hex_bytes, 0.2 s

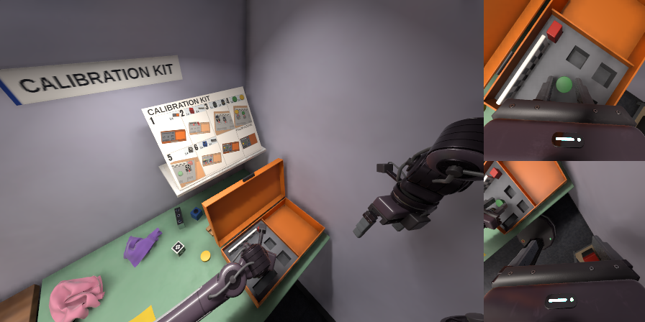R 368 417 222, 0 100 0, 99 0 15, 110. L 72 680 264, 17 88 44, 93 0 -37, 42. Base. Head -9 39. Camera 740, 0 63 78, 100 0 0

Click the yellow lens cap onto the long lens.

8008008008008008000008437F8751800800800934800800800800800
